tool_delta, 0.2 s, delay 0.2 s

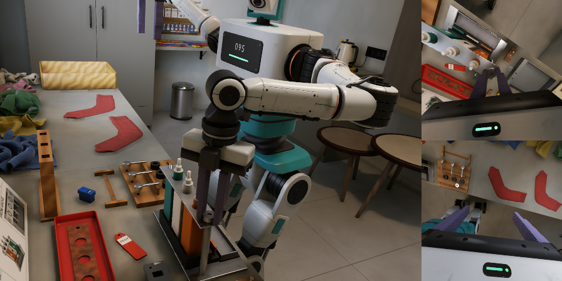R -197 168 1264, 0 100 0, -54 0 84, 128. L 41 418 591, 0 100 0, 91 0 -42, 25. Base. Camera 1362, 4 40 92, 99 -10 0

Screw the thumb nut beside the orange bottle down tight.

R500500500 L500500500500500603475 B500500500
